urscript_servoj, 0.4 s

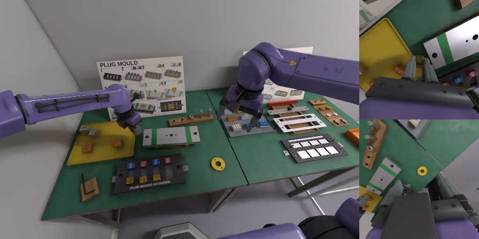R joints 151 58 44 118 87 104 -126, 420 -255 220, 0 0 -100, -65 -76 0, 94. L joints 118 26 52 91 -44 -73 -150, 553 116 82, 8 -5 -100, -66 -75 -1, 21. Torso joints 682. Base. Camera 128 -13 596, 66 -11 -74, -17 -99 0
servoj([2.6418, 1.0097, 0.7674, 2.0638, 1.5173, 1.8108, -2.1909]) # right
rq_move(0) # right
servoj([2.0599, 0.4541, 0.9006, 1.5835, -0.7765, -1.2665, -2.6214]) # left
rq_move(197) # left
set_torso([0.682])
set_base([0.000, 0.000, 0.0000])

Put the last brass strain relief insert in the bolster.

servoj([2.6434, 1.0106, 0.7672, 2.0643, 1.5165, 1.8117, -2.1915]) # right
servoj([2.1093, 0.4355, 1.0071, 1.9569, -0.8711, -1.2161, -2.7453]) # left
rq_move(254) # left
set_base([0.000, 0.000, -0.0002])
